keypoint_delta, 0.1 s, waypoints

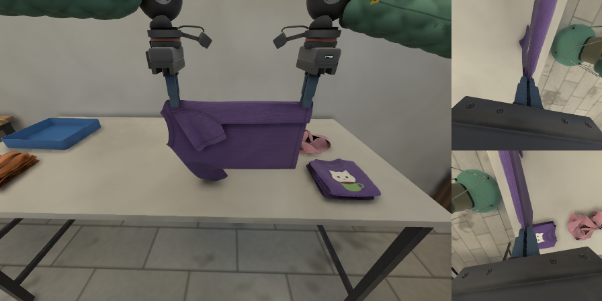R 203 139 456, 0 100 0, 1 0 100, 3. L -129 139 460, 0 100 1, -1 1 -100, 3. Base. Camera 443, 0 53 85, 100 0 0

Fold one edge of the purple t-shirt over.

R500471454500500504500500495 L501473456499500503499500494 B500499500
